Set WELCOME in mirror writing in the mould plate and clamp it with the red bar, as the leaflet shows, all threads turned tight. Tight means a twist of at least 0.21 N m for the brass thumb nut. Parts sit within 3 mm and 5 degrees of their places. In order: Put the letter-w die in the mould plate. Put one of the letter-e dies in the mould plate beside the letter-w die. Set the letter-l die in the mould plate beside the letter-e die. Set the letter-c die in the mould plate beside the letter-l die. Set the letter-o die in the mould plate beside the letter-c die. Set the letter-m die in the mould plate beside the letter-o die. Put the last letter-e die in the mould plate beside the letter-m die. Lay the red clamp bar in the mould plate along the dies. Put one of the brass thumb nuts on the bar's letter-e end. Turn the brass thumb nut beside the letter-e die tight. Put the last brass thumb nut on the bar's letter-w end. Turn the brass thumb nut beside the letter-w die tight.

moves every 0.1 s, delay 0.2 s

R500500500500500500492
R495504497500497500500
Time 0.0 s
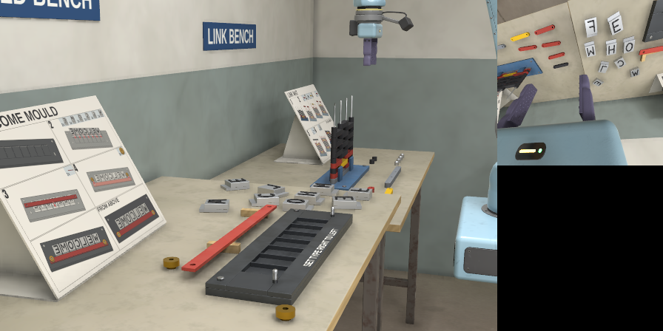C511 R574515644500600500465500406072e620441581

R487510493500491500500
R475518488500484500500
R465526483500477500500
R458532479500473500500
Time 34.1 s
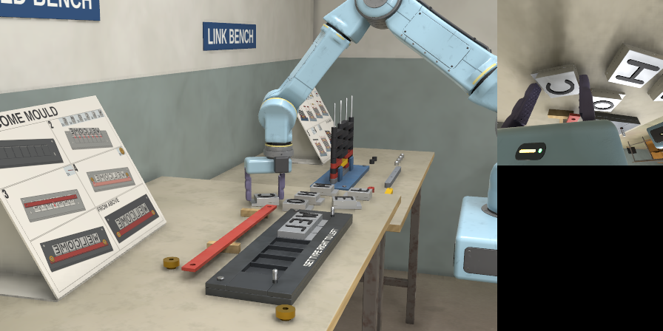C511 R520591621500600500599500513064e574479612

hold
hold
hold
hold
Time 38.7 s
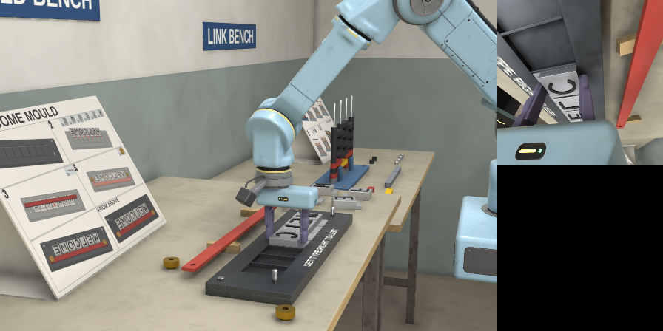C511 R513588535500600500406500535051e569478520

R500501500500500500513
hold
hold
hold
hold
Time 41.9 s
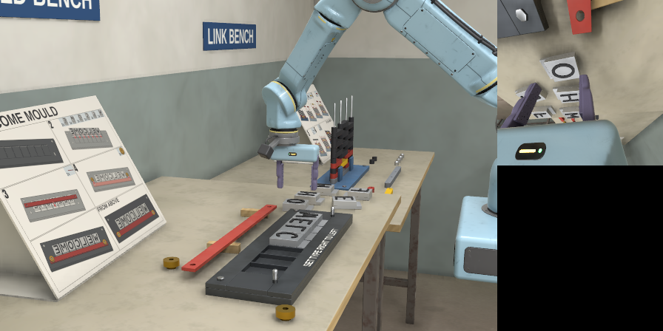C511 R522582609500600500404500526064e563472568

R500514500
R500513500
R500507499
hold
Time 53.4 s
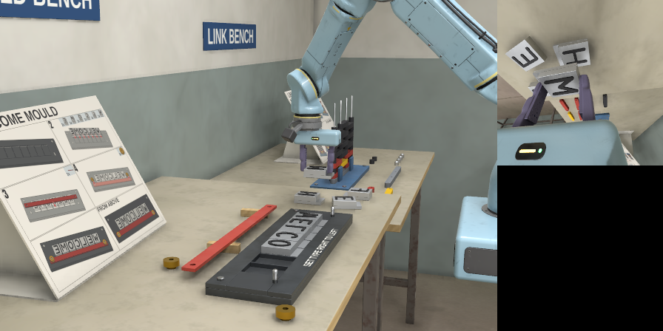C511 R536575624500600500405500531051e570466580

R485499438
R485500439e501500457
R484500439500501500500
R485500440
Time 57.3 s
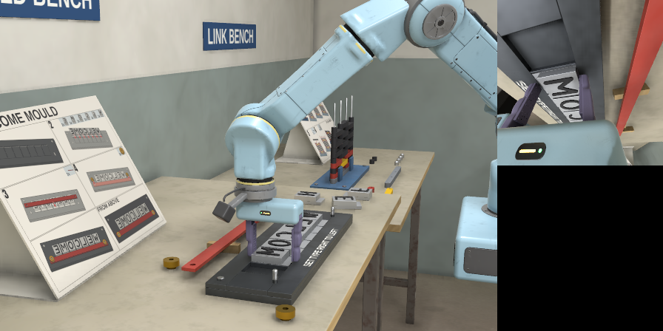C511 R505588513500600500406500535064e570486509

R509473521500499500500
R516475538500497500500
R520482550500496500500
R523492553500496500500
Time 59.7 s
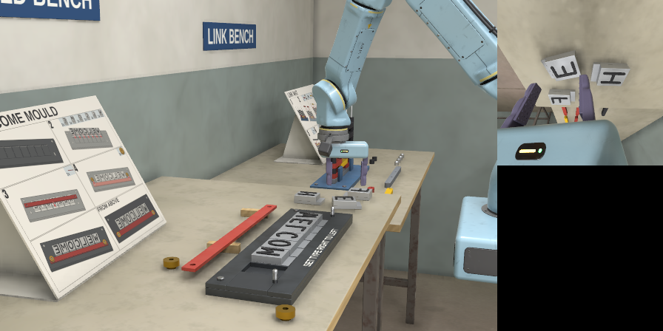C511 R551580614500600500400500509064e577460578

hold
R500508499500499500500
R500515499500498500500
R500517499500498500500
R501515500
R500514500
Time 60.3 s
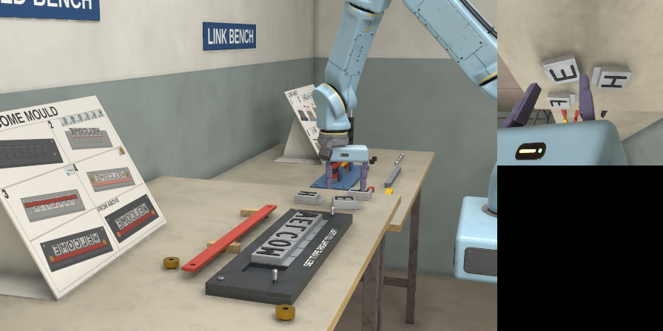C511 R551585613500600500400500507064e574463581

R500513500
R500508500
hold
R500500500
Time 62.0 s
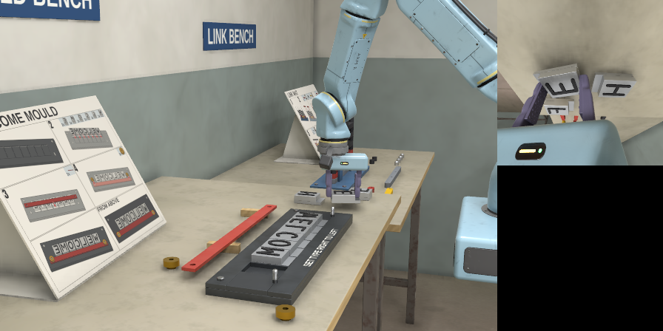C511 R550586613500600500400500507051e574463580

R478487448500504500500
R476495444500504500500
R476498443500504500500
R476499443500504500500
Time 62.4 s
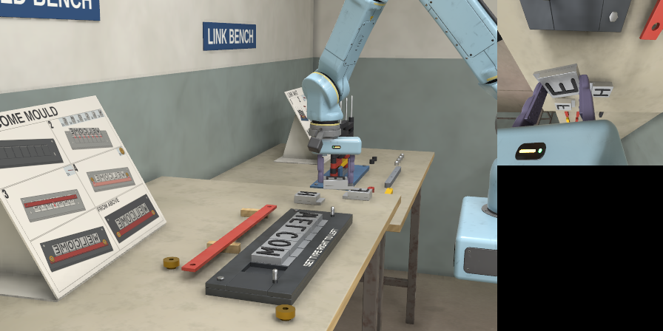C511 R543575595500600500401500511051e578458563

R477500445500504500500e498509459
R477500444499504500500
R477500444499504500500
R477500444500503500500
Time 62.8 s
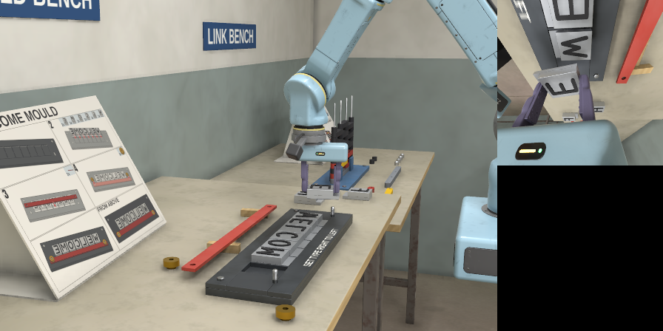C511 R530575568500600500402500518051e577462540

R477499444500503500500
R476499443500504500500
R476500444500504500500
R477500444500504500500
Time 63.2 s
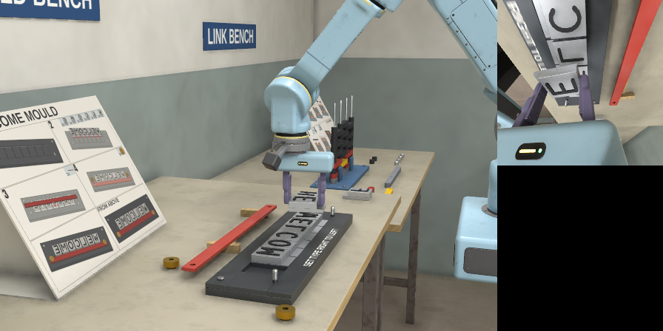C511 R520575543501600500403501524051e576468525

R477500444499504501500
R477501445499504501500
R477503447500503500500
R481507455500503500500
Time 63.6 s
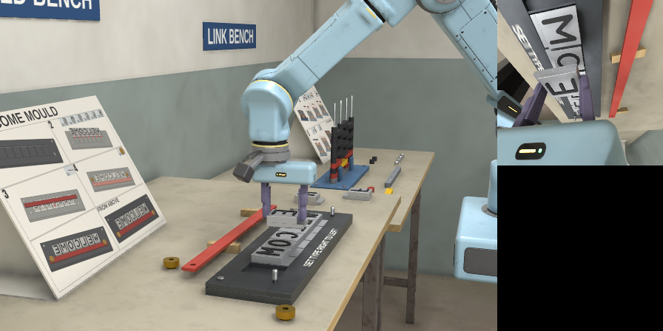C511 R510575522500600500405500530051e575475515

R487510468
R492509483
R497507495
R500504500
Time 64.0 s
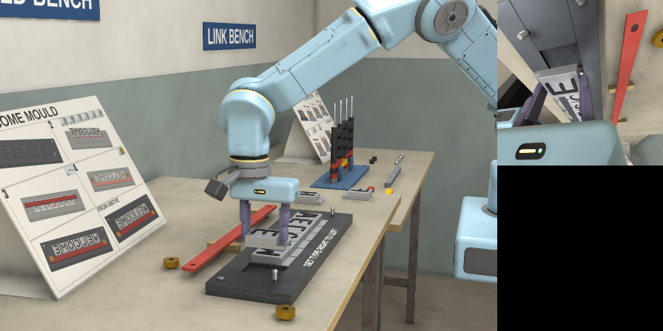C511 R502577503500600500406500534051e573486506

hold
R500500501500501500500
hold
hold
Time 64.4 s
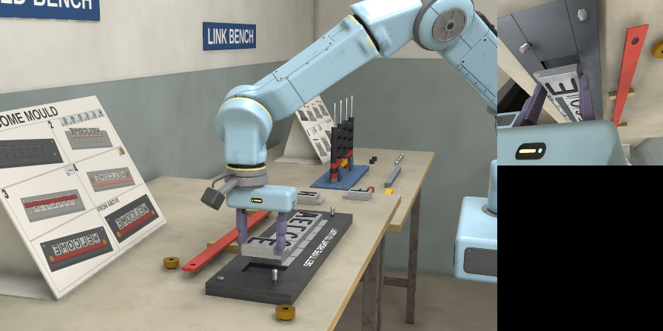C511 R501580501500600500406500534051e572487505

hold
R499506500
R499513500
R499515500
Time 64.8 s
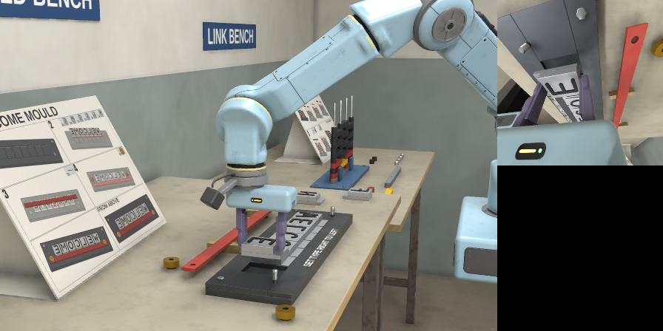C511 R501580501500600500406500535051e572487505

R500513500
R500511500
R500509500
R500505500
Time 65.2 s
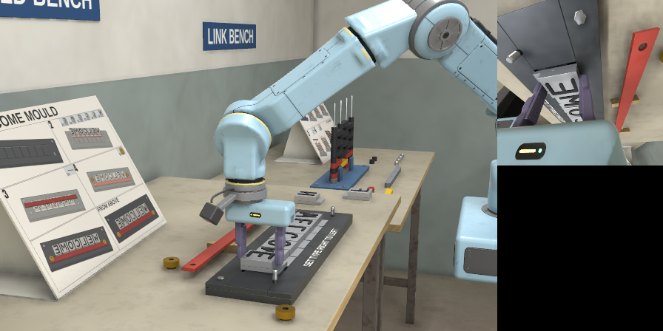C511 R501587501500600500406500535051e570491504

R500501500
hold
hold
R500501500500500500510
R500501500500500500507
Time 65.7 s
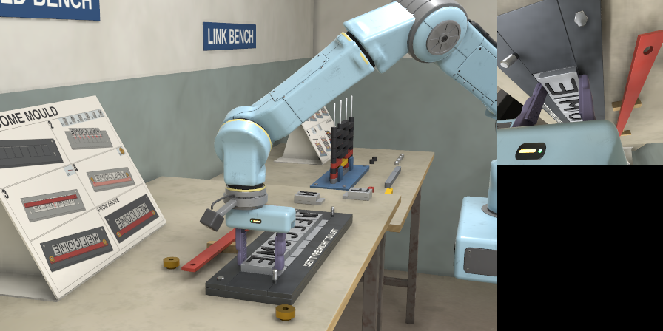C511 R501588501500600500406500535051e569492504

hold
hold
R499499500
hold
R498493502
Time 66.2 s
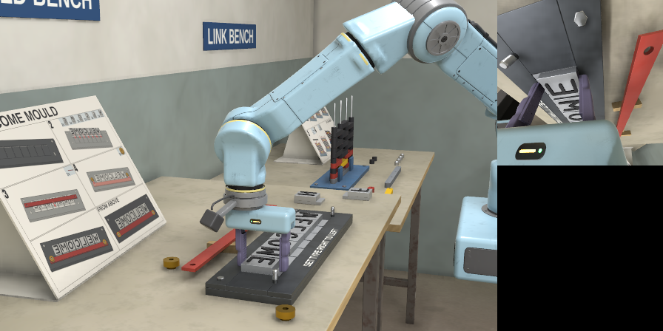C511 R501588501500600500406500535058e569492504

R499482504
R497473515
R494470534
R491475551
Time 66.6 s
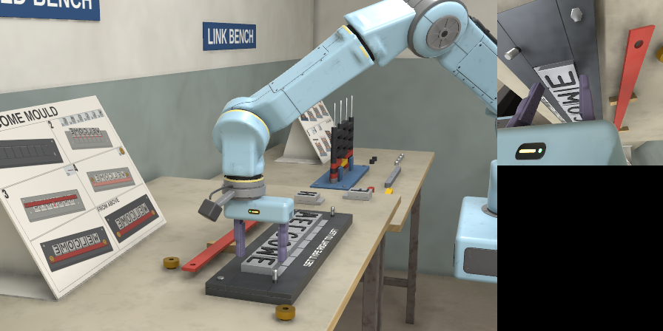C511 R500583503500600500406500535058e570490505

R490484558
R489492562
R489496562
R490501556
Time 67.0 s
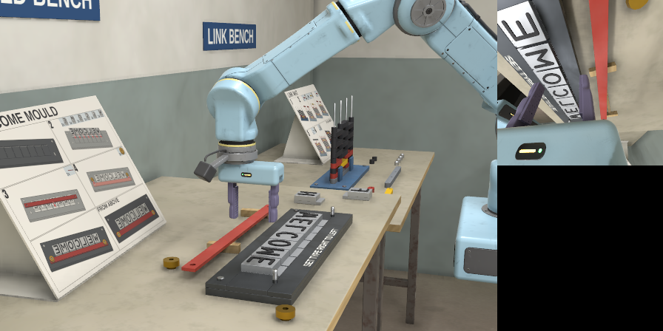C511 R497574525500600500406500535058e568482516

R492505548500501500500
R495508531
R498508514
R499507503
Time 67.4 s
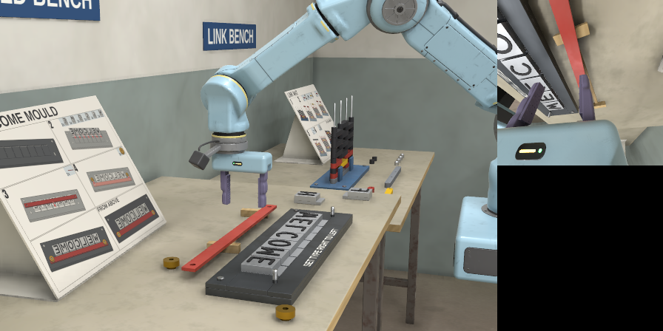C511 R493574548500600500406500535058e562481529

hold
hold
hold
hold
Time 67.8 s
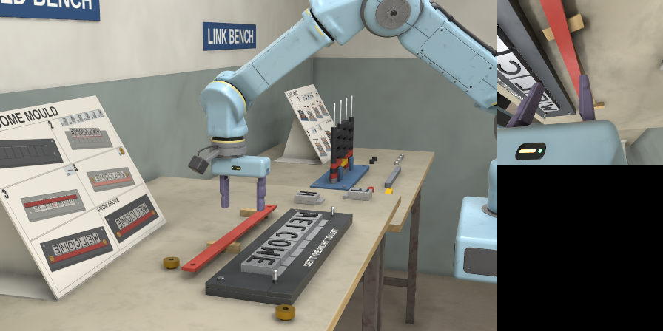C511 R493577550500600500406500535058e560483531

hold
R501510500500500500478
R501519500
R500521500
R500518500
R501517499e495510496
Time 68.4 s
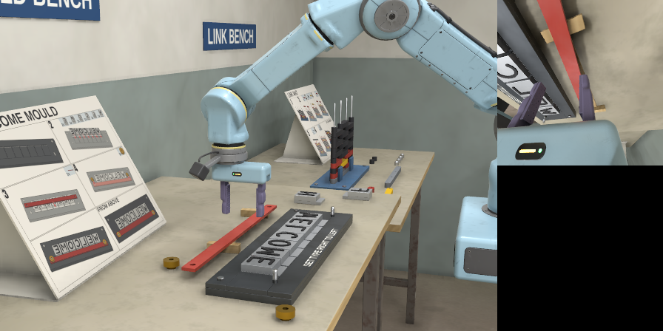C511 R493581550500600500406500535052e559484531

R500515500e495510496
R500508500
R500502500
hold
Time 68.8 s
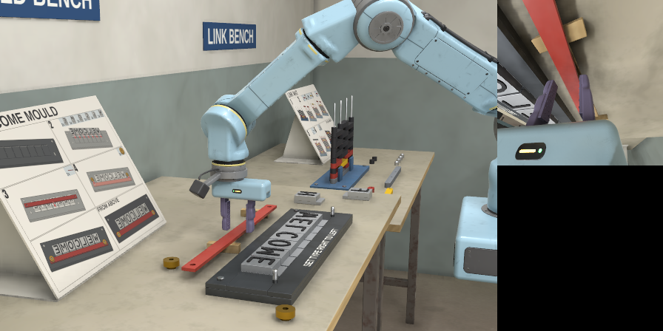C511 R493589549500600500406500535036e556489530

hold
R500500500500500500477
hold
hold
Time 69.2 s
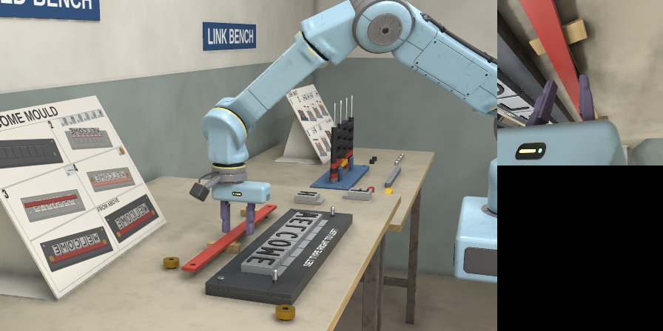C511 R493589549500600500406500535036e556489530

hold
hold
hold
R500498500
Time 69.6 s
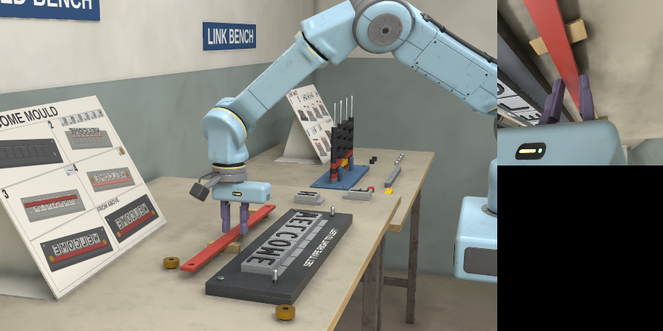C511 R493589549500600500406500535024e556489530

R502488499
R507476496
R524472487
R541475478
R552484471
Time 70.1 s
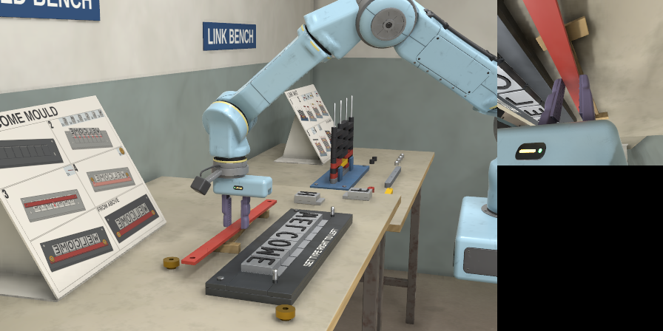C511 R495584549500600500406500535024e559486529

R555493469500499499500
R549501473
R538504480
R523506488
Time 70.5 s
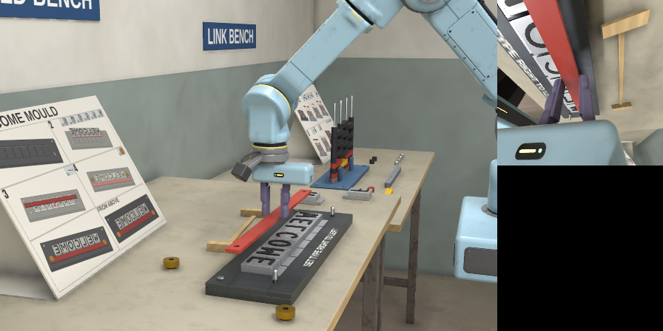C511 R515578537500600500406500535024e574472522

R510505494
hold
R500500500
hold
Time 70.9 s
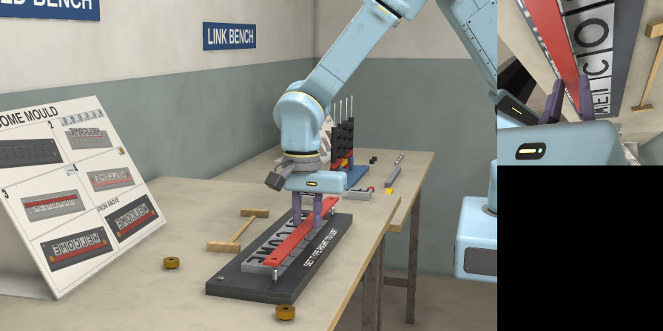C511 R526580531500600500406500534024e579469518

R500499500
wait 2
R501499500
R501501499
R501502498
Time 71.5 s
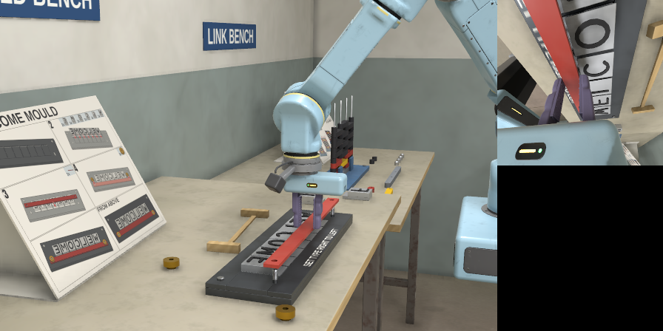C511 R526581531501600500406500534024e579469518

R501502499
R501502500
R500503500
R500503500
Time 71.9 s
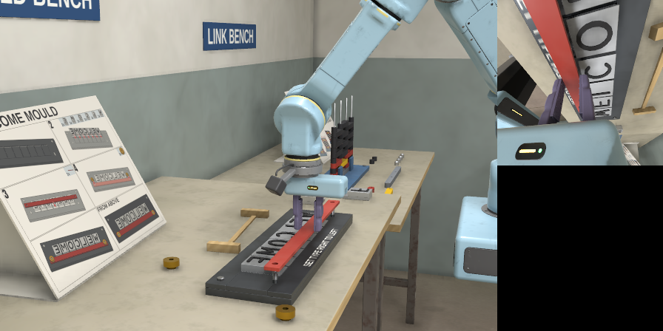C511 R526582530500600500406500534024e579469518

R500503500
R500503500
R500503500
R500503500
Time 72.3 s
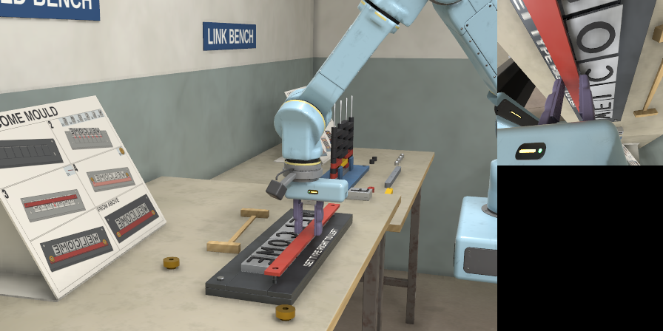C511 R526584530501600500406501534024e578471518

R501504500
R500499500
hold
hold
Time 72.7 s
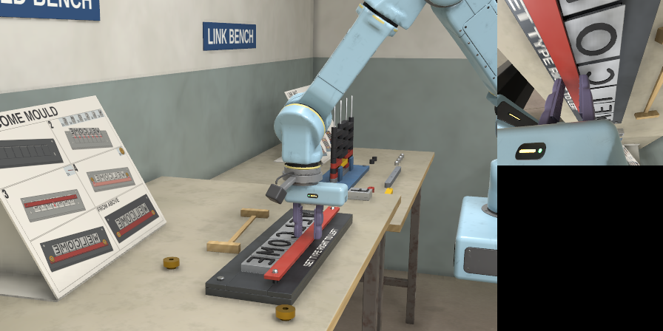C511 R526585530500600500406500535024e577471518

hold
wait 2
R501500500500500500512
hold
hold
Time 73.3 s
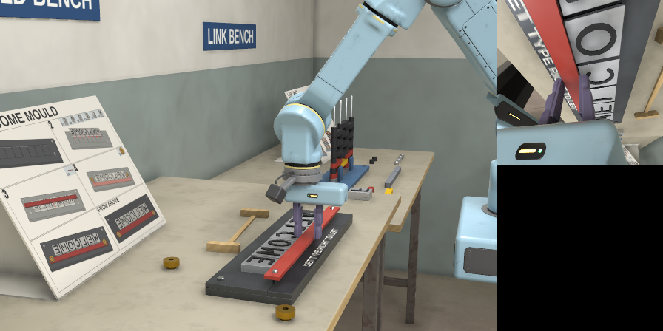C511 R526585530500600500406500535025e577471518

hold
hold
R499500500
R498499500
R497492500500498500500
